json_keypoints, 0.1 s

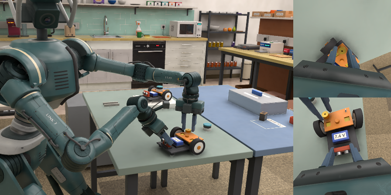R 492 81 53, 48 42 -77, 65 -76 -1, 45. L 570 194 69, 1 0 -100, 97 -24 0, 31. Base. Camera 640 -1035 535, -20 94 -27, 98 21 3
{"right": {"points": [435.4, 29.9, 145.8, 471.2, 105.3, 53.6, 513.6, 56.0, 52.8]}, "left": {"points": [569.6, 194.1, 189.2, 594.8, 188.4, 69.3, 545.5, 200.3, 69.1]}, "base": [0.0, 0.0, 0.000]}

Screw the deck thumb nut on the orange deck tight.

{"right": {"points": [435.3, 30.1, 145.6, 472.3, 104.0, 53.4, 512.3, 57.7, 52.6]}, "left": {"points": [569.7, 194.0, 185.3, 595.1, 198.5, 65.4, 545.1, 190.4, 65.2]}}
